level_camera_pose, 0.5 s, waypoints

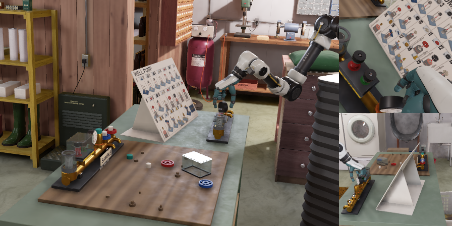R 260 493 1851, 2 100 0, -99 2 -13, 36, tips 15 12 124, 15 81 125, 6 44 74, -10 40 66, -22 39 59. Base. Camera 1482, 1 28 96, 100 -4 0
R565623713502600500401502487036t500500500i500500500m500500500r500500500l500500500 B500500500

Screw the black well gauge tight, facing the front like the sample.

R565624713500600500441501581036r500500499l500500499
